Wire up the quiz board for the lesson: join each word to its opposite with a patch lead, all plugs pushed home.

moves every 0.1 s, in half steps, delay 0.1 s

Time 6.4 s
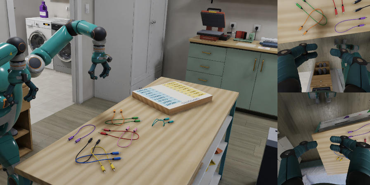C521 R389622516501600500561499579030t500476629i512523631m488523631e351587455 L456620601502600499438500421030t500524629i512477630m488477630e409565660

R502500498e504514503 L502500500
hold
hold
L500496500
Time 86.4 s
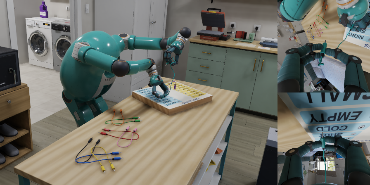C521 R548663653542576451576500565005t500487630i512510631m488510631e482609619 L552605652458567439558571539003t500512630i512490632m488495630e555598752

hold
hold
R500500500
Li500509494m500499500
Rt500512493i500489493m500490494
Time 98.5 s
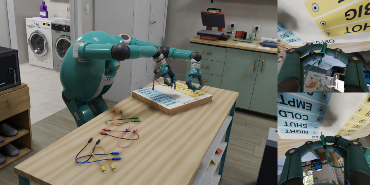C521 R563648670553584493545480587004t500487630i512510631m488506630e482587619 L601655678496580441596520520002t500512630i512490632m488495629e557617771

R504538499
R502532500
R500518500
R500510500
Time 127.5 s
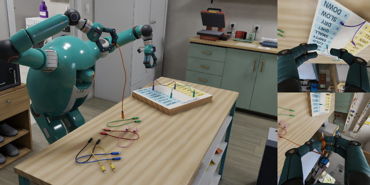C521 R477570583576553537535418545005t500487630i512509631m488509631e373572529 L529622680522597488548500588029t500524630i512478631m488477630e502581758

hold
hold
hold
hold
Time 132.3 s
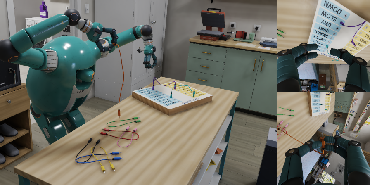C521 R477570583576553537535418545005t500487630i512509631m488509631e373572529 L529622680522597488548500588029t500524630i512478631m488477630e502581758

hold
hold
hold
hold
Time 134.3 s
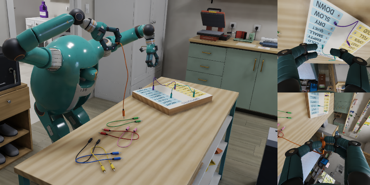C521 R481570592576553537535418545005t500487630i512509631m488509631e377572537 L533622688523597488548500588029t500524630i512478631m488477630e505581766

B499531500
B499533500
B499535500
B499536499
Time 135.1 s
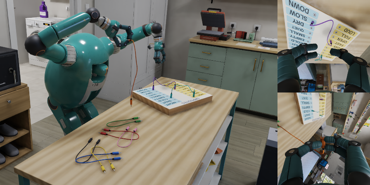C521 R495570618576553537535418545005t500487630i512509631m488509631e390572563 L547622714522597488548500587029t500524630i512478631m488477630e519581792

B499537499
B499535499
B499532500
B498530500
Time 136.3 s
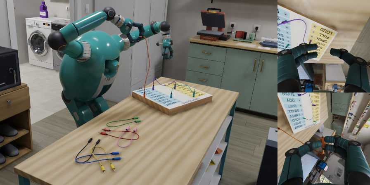C521 R510570648576553537535418545005t500487630i512509631m488509631e405572594 L562622744522597487549500587029t500524630i512478631m488477630e535581822

hold
hold
hold
Rt500517486m500488493
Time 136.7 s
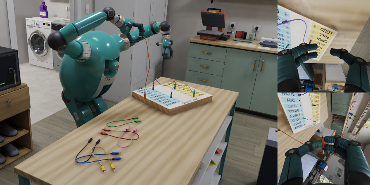C521 R509570647576553537535418545005t500487630i512509631m488509631e405572594 L562622743522597488549500587029t500524630i512478631m488477630e535581822

hold
hold
hold
R521500511 L494498487
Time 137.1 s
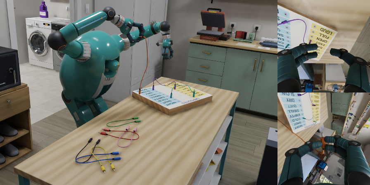C521 R509570647576553537535418545005t500487630i512509632m488509631e405572594 L562622743522597488549500587029t500524630i512478631m488477630e535581823

R541500524 L486498470
R560500532 L477506445500502500500
R566500533 L468514425500504500500
R549500527 L457518410498506498500
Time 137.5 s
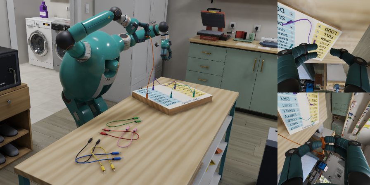C521 R517570652576553537536418545005t500487630i512509632m488509631e415571593 L559623737522597487549500587029t500524630i512478631m488477630e540583817

R528500516500500498500 L452518403496510497500
R532508518 L449516400496514497500e544512399
R551518527 L447516400497516496500
R564528533 L449514400497516496500
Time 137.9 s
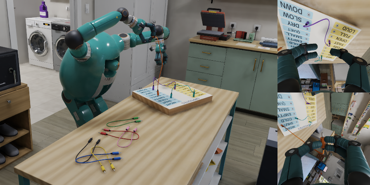C521 R527571658576553537535418545005t500487630i512509632m488509631e426570594 L548627714523596484556500583029t500524630i512478631m488477630e552587797

R562536532 L449514400496516497500
R538538521e533504506 L451512401494516497500
R515540510e508504501 L450520403495518495500
R502536502 L461540410495516495500
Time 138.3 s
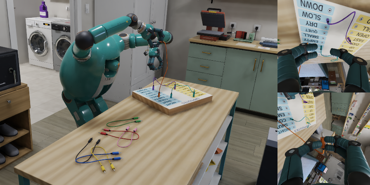C521 R538579663576553537535418545005t500487630i512509632m488509631e438570596 L537630692523595479566501575029t500524630i512478631m488477630e557590772

R500532500 L476562420495516495500
R500524500 L490580440497514496500e498542457
R500514500 L498584455497510496500
L498574466496508497500
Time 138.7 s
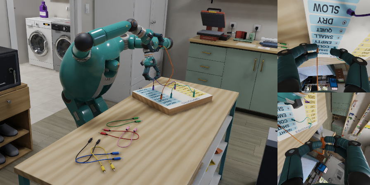C521 R538585664576553537535418545005t500487630i512509632m488509631e438572595 L532644676524593474574500567029t500524630i512478631m488477630e556597756

L495560473
L496538481
L497522490
L497508496
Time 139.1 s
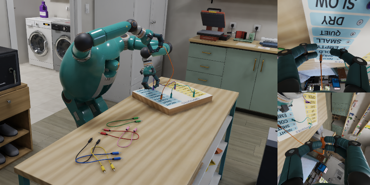C521 R538586664576553537535418545005t500487630i512509632m488509631e438572595 L532655670524593472576500566029t500524630i512478631m488477630e555605752

hold
L500500500
hold
hold
L515506482496502497500
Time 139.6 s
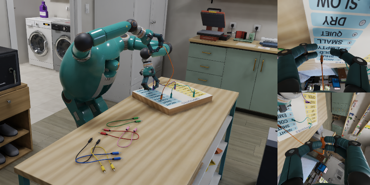C521 R538586664576553537535418545005t500487630i512509632m488509631e438572595 L532656670524593472576500566029t500524630i512478631m488477630e555606751

L529512463494502497500
L539518449492500497500
L544518441493500495500
L542516445495502495500
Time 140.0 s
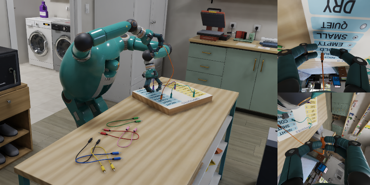C521 R538586664576553537535418545005t500487630i512509632m488509631e438572595 L537658663526591468576501565029t500524630i512478631m488477630e554608749

L536510454496502497500
L531506464
L524504473498500500500
L514502484
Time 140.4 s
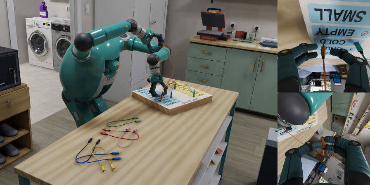C521 R538586664576553537535418545005t500487630i512509632m488509631e438572595 L545661653527590466576501564029t500524630i512478631m488477630e552610744

hold
L500500500
hold
hold
Lt500495499i500505500m500505500
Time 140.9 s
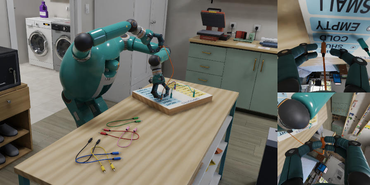C521 R538586664576553537535418545005t500487630i512509632m488509631e438572595 L547661651527590465576502564029t500524630i512478631m488477630e552610743

hold
Li500505500m500505500
Lt500497500i500505500m500505500
Li500505500m500505500
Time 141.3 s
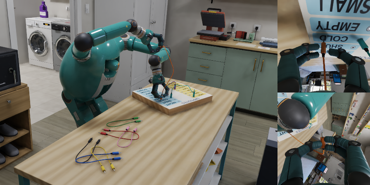C521 R538586664576553537535418545005t500487630i512509632m488509631e438572595 L547661651527590465576502564020t500519629i512482631m488482630e552610743

Lt500498500i500505500m500505500
Lt500497500i500505500m500505500
Lt500496500i500505500m500505500
Lt500496500i500505500m500505500
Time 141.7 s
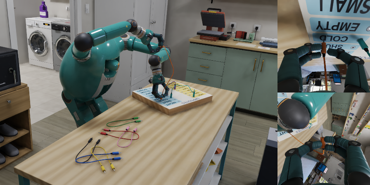C521 R538586664576553537535418545005t500487630i512509632m488509631e438572595 L547661651527590466576502564012t500517630i512488631m488488631e552610743

Lt500496500i500505500m500505500
Lt500501500i500500499m500505500
Lt500500499i500502499m500500499
Lt500498498i500503498m500501499
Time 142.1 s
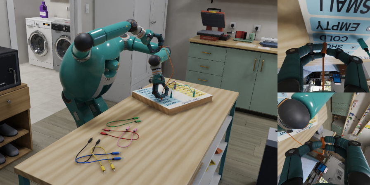C521 R538586664576553537535418545005t500487630i512509632m488509631e438572595 L547661651527590466576502564006t500515630i512490631m488493631e552610743

Lt500494497i500505498m500502498
Lt500493497i500506497m500503498
hold
Li500508496m500503499
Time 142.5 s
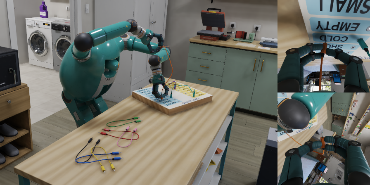C521 R538586664576553537535418545005t500487630i512509632m488509631e438572595 L547661651527590466576502564004t500513629i512490631m488495629e552610743

Lt500495498i500507497m500502500
Lt500496499m500501501
Lt500496498
hold
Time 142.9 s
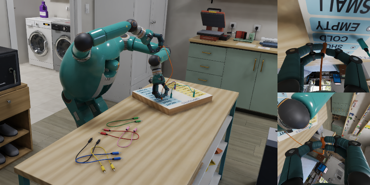C521 R538586664576553537535418545005t500487630i512509632m488509631e438572595 L547661651527590466576502564003t500513629i512490632m488496629e552610743

Li500507496m500500499
hold
hold
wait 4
R495500491 L494488503
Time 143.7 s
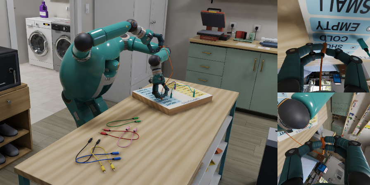C521 R538586664576553537535418545005t500487630i512509632m488509631e438572595 L547661651527590466576502564003t500513629i512490632m488495629e552610743

R490500483 L486476512
R484498472 L465474534500500502500e509480521
R477498461 L446480555499500504500
R469498447 L440474573497502510500
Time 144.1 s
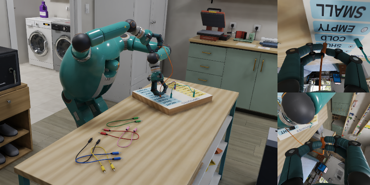C521 R537585661577553537535418545005t500487630i512509632m488509631e434573594 L545658653527590465576502564003t500513629i512490632m488495629e553607745

R460500438 L441462581492504517500i500508495m500501499
R453504431 L455442579491506523500t500495498
R449508427 L472422571490506527500t500495497i500509494m500502499
R445518424 L497408556488506531500
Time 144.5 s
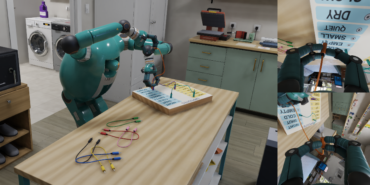C521 R528585647577553537535418545005t500487630i512509632m488509631e419576591 L531649670516590460577514562003t500513629i512490632m488495629e556605759

R443530426 L519400539486508532500
R447550441 L544400516486508532500
R455568458496500501500 L561408494486508532500
R474578480487504510500 L572420471486508532500t500496498i500508495m500500501
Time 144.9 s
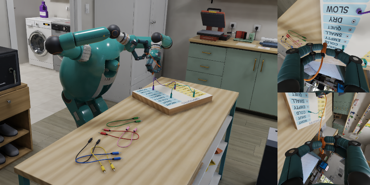C521 R516592632577552537535418545005t500487630i512509632m488509631e400578593 L534628679494587451575537555003t500513629i512490632m488496629e557600776

R491574505476508517500 L579432452486506530500i500507496m500499501e502498468
R504562519465512522500e548504486 L575446435486506528500i500508495
R509546521456516525500e575496482 L562456427489506525500m500500499
R511534522454518524500e601492485 L540456425489504521500m500501499
